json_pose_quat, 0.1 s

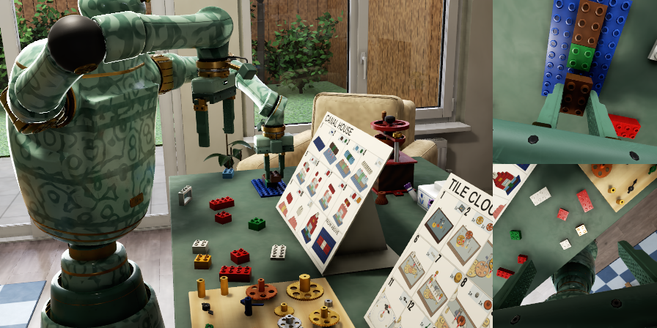R 450 -119 300, 0 0 -100, 0 -100 0, 110. L 391 385 57, -1 0 -100, 85 53 -1, 30. Base. Camera 947 -1151 560, -37 89 -27, 93 38 -4
{"right": {"position": [0.450, -0.119, 0.300], "rotation": [0.000, 1.000, 0.000, -0.001], "gripper": 0.110}, "left": {"position": [0.391, 0.385, 0.057], "rotation": [0.004, -0.484, -0.875, 0.001], "gripper": 0.030}, "base": [0.000, 0.000, 0.000]}

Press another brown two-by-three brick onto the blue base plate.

{"left": {"position": [0.391, 0.386, 0.056], "rotation": [0.005, -0.484, -0.875, -0.001], "gripper": 0.021}}
